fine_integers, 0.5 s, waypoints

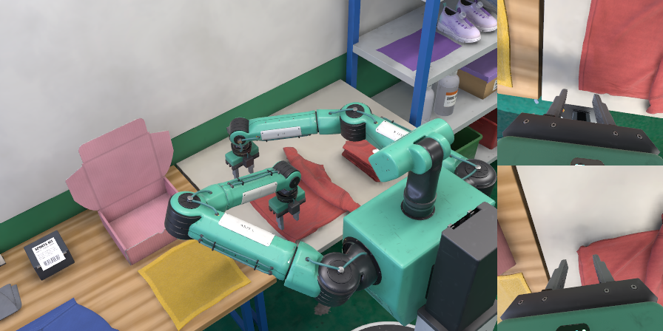R 719 102 887, 7 0 -100, 1 -100 0, 50. L 450 111 883, 0 -1 -100, 0 -100 1, 50. Base. Camera -503 780 2243, 63 -36 -69, -57 -82 -9
71948,10152,88663,-31387,-174,-1123,4989,45043,11107,88303,31364,-18,66,5044,0,0,0

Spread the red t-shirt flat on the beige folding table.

71482,9808,79699,-31443,-161,-40,5289,44147,9918,79268,31368,-19,65,5044,-3,12,5
